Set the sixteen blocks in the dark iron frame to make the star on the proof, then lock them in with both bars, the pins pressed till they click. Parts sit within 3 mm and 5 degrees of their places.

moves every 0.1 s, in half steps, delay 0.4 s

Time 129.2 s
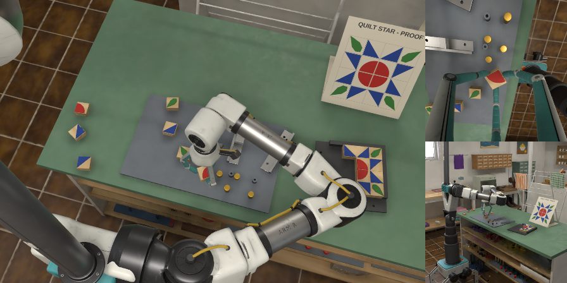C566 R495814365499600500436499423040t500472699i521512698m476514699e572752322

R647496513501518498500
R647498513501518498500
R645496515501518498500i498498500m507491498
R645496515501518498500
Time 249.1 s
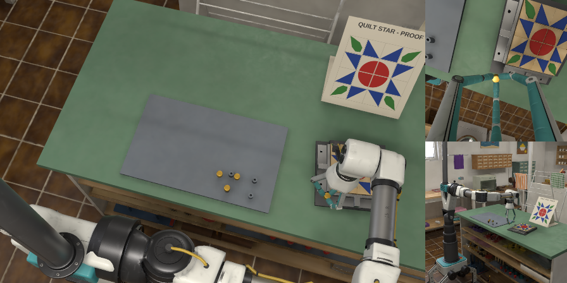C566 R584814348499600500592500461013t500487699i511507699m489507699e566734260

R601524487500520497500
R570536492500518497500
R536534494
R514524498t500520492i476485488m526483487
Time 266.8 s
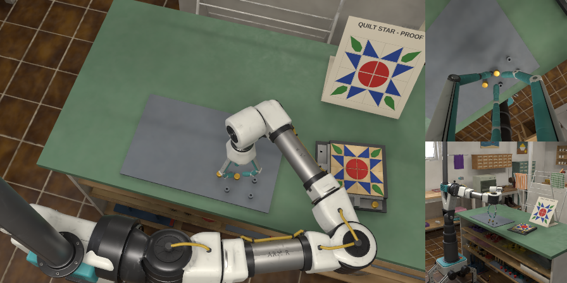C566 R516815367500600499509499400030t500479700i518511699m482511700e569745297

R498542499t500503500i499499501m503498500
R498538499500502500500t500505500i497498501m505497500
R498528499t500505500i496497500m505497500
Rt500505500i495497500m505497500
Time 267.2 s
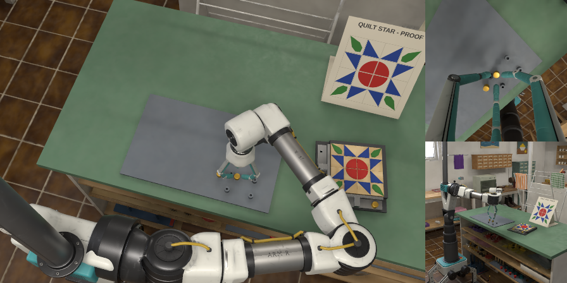C566 R516819367500600500493500400030t500479700i518511699m482511700e569746297

R497506498t500505500i495497500m505497500
Rt500505500i495497500m505497500
Rt500505498i493496497m506496497
Rt500513495i482490492m518489492
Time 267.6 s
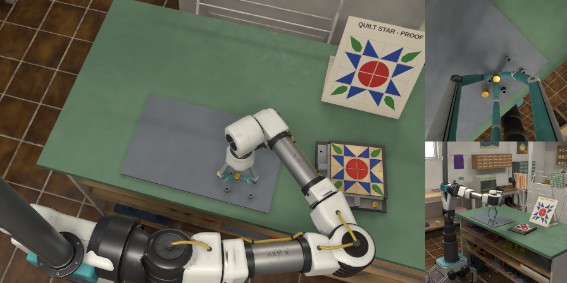C566 R516825367500600500491500400020t500484700i515509700m487508700e569748296

Rt500522490i471483485m528483485
Rt500524490i469482484m531482484
hold
Rt500522491
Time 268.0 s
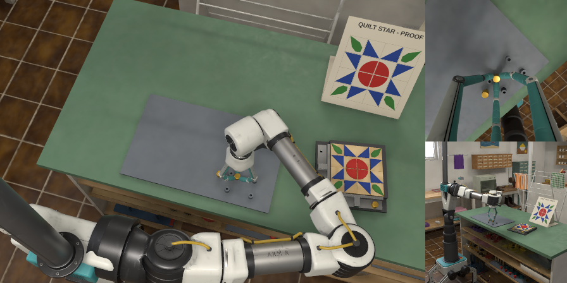C566 R516826367500600500491500400014t500487700i512507700m489507700e569748296

Rm531483484
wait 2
R497478500
R501458498500502500500
R521434498500508500500
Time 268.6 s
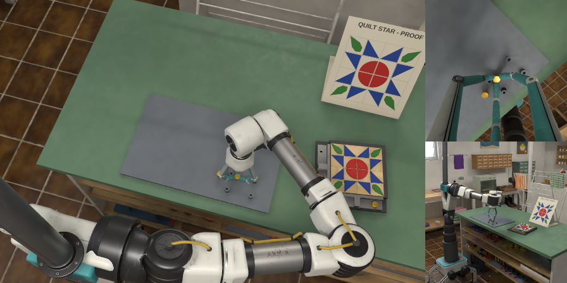C566 R516826367500600500491500400012t500489698i512507699m489506699e569748296

R546428494500514500500
R582440493500522500500
R607464489500524500500
R625482488500528500500
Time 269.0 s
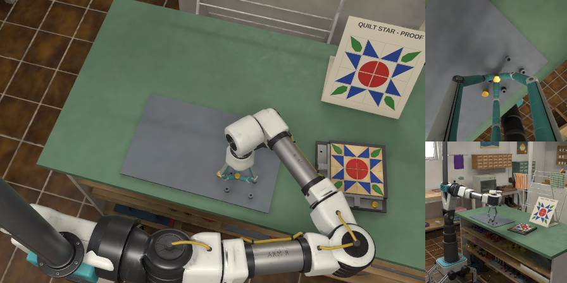C566 R516824367500600500491500400012t500489698i512507699m489507699e569747296

R634492487500528500500
R635496488500528497500
R635496488500528497500
R634496487500528497500
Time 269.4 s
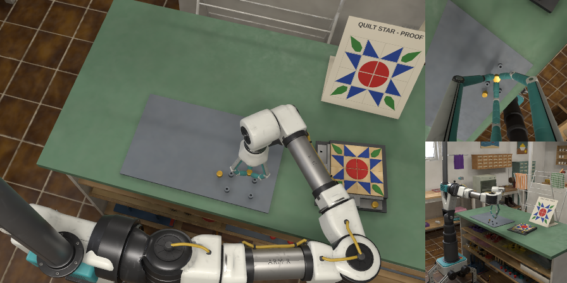C566 R527814366500600500481500402012t500489698i512507699m489507699e570743288

R634498487501528498500
R628502488501528498500
R620510489501528498500t500521492i469481484m532484484
R594524490501528498500
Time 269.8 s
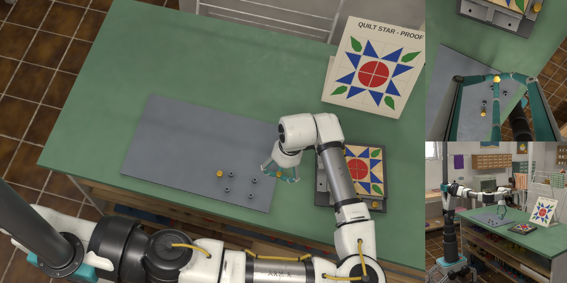C566 R549814365500600500466500406012t500489698i512507699m489507699e570739278

R568534493500524497500
R536534494500518497500
R514524498
hold
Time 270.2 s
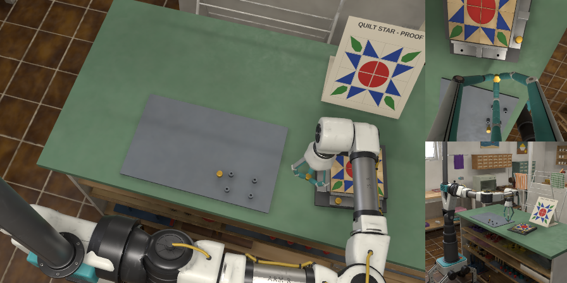C566 R570814363500600500452500412012t500489698i512507699m490507699e569738274

hold
hold
hold
hold
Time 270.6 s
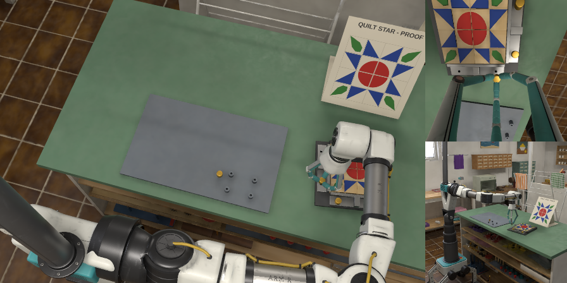C566 R580820362500600500442500419012t500489698i512507699m490507699e569738274

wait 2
R498500499
R500504500
R503508500
R503510500500500503500
R504510498
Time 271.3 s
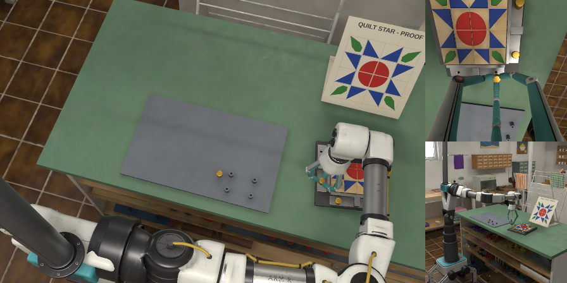C566 R580821363501600500442500419012t500489698i512507699m490507699e569739274

R503510500
R500512500
R497512500
R498512499
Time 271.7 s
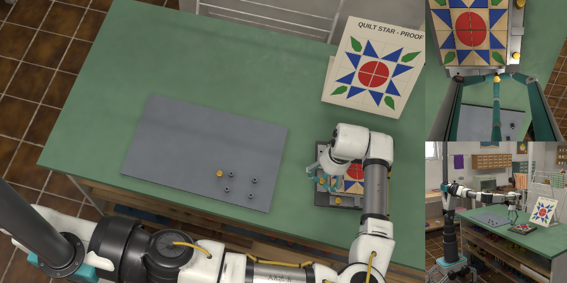C566 R580822363500600500442500419012t500489698i512507699m490507699e569739274

R498512499t500520492i468482483
R497514500
R496516499
R496518499
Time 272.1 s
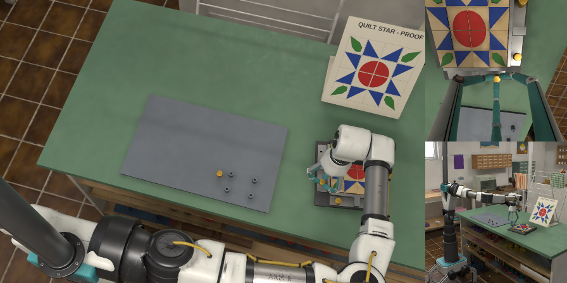C566 R581824363499600500442500419012t500489698i512507699m490507699e569739275

R497518498
R497520498
hold
hold
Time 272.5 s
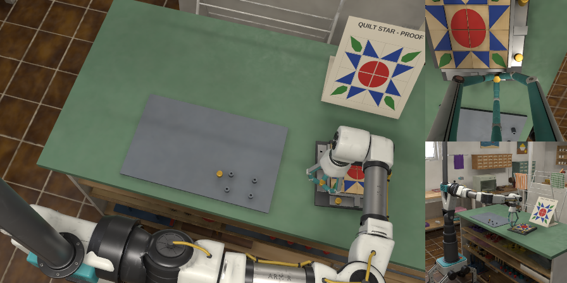C566 R581826363499600500442500419012t500489698i512507699m490507699e569740275

R497510498
hold
Ri468483485
Rt500517494i472486487m527486487
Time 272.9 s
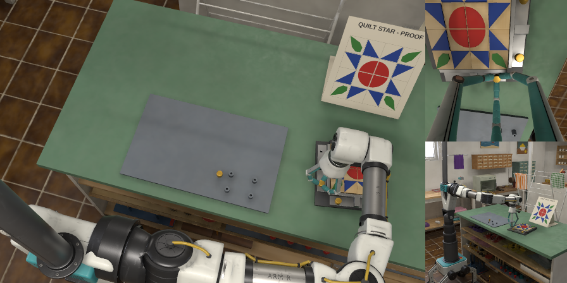C566 R581828363500600500442500419012t500489698i512507699m490507699e569740275

R497506498t500507498i488494496m511494496
R497500498t500499500i500500501m500500501
R497498498t500499500i501500500m499500500
R497496498i499500500
R497482498i499500499m500500499
R497464498t500498500i501501500m498501500
R491440498t500493500i505503500m493504500
R480422500t500492501m493503500
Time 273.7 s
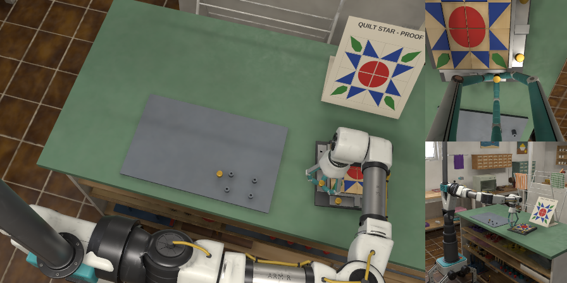C566 R581828363499600500442500419016t500487698i514508700m489508700e569740275

R446428502t500495501i503501500m496502500
R408446507m499500500
R374470509
R357484512
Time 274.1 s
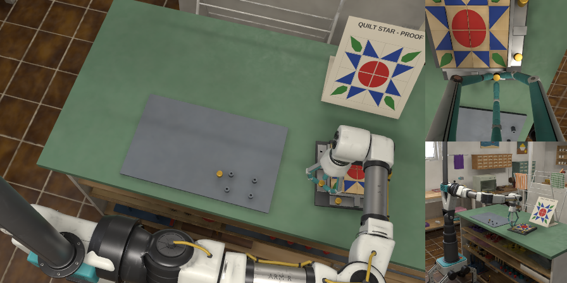C566 R581825363499600500442500419019t500486698i515509699m487508699e569739275

R352492513
R350496511e506508539
R350498511
R350496511
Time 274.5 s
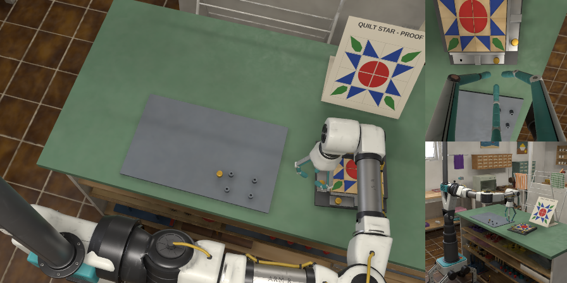C566 R569814364500600500442500419030t500479699i519511699m482511699e569738274

R351498510
R353498511
R356498511
R360496511
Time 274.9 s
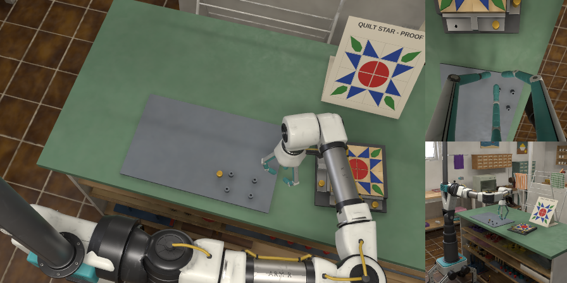C566 R545814366500600500442500419030t500479699i519511699m482511699e570740280

R377498509
R401500506
R433504503
R460508500
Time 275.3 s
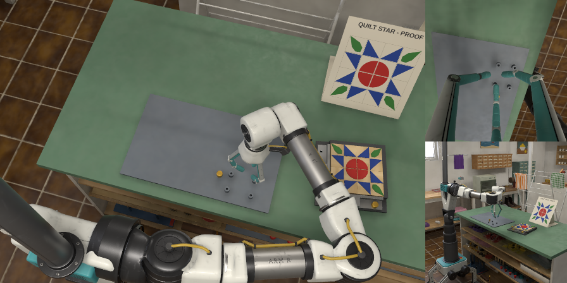C566 R525814367500600500442500419030t500479699i519511699m482511699e570744293

hold
hold
R497500498
hold
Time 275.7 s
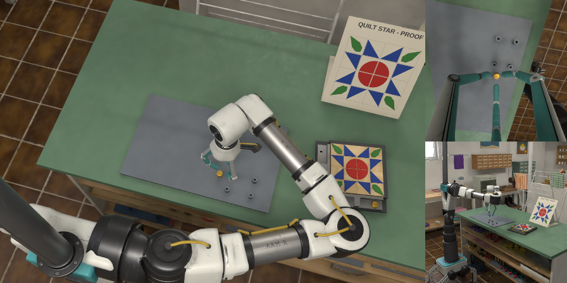C566 R506814369500600500442500419030t500479699i519511699m482511699e567748307

hold
hold
R498516499
R498536499
R498550499500500497500
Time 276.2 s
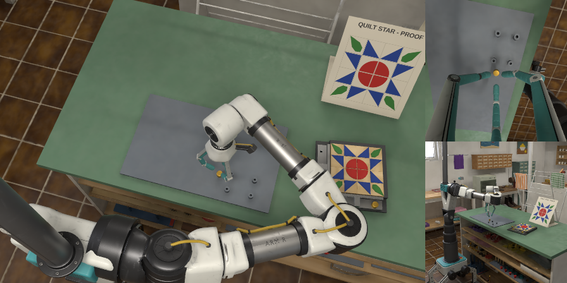C566 R503815369499600500442500419030t500479699i519511699m482511699e567749308

R498552499t500503500i498499500m502499500
R498542499t500505500i496498500m503498500
R498530499t500505500i496498500m503498500
Rt500505500i496498500m503498500
Rt500505500i496498500m503498500
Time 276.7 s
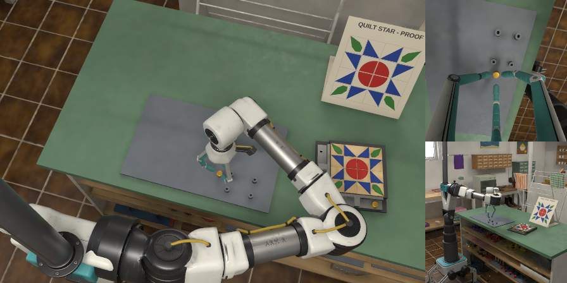C566 R503820369500600500442500419030t500479699i519511699m482511699e567750308

Rt500505500i496498500m503498500
Rt500505500i496498500m504498500
Rt500504498i494497498m505497498
Rt500513495i483490493m517490493
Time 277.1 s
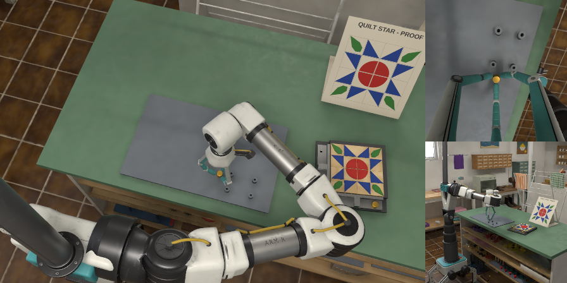C566 R503826369500600500442500419020t500485699i515508699m485509699e566752308

Rt500521490i472483486m528483486
Rt500523490i470482484m530482485
hold
Ri471484485m530482485
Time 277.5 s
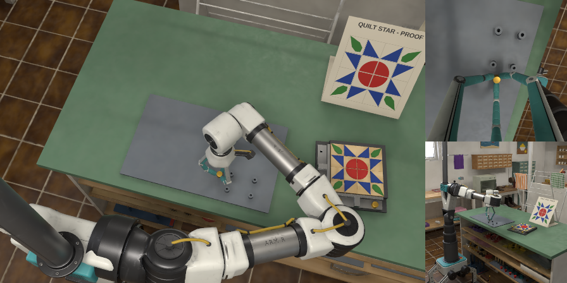C566 R503826369501600500442500419015t500488700i512508700m486508700e567753308

Rt500521492
hold
hold
R498478499
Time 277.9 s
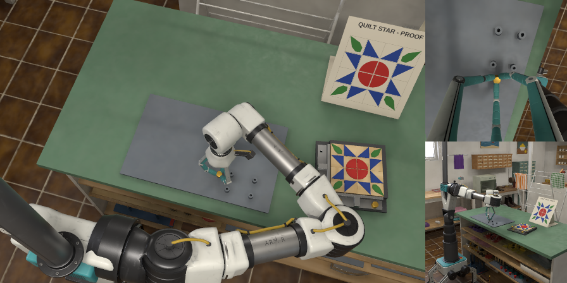C566 R503826369500600500442500419012t500491698i511506699m487508699e566753308

R502456501e506478492
R525434506
R552428514
R591444522i470485485m531481484
R617466529
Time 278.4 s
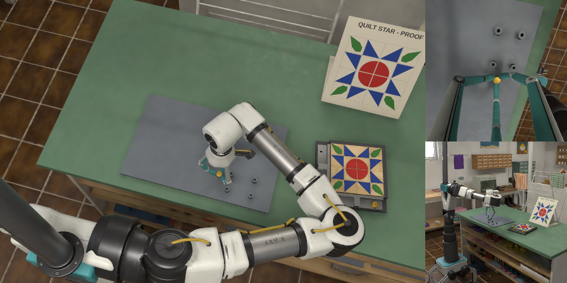C566 R503825369500600500442500419012t500491698i511506699m487508699e567752308

R634486534
R640494536
R641496534
R643498536
